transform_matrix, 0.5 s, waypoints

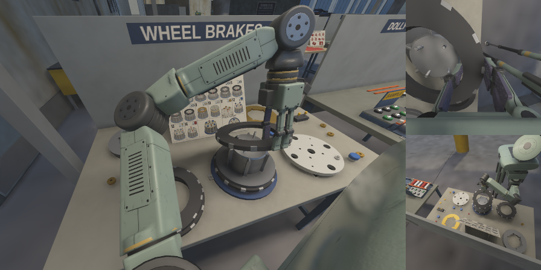R 366 -376 242, -25 8 -96, -92 29 27, 43. Base. Head -34 40. Camera 227 -48 508, 63 -43 -64, -56 -83 0
matrix: -0.296 -0.921 -0.254 0.366 -0.955 0.286 0.078 -0.376 0.001 0.266 -0.964 0.242; gripper: 0.043
base: 0.000 0.000 0.000
head: -0.599 0.699

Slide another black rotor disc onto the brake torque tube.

matrix: -0.290 -0.957 -0.032 0.354 -0.957 0.290 0.006 -0.373 0.004 0.032 -0.999 0.187; gripper: 0.032
head: -0.598 0.699
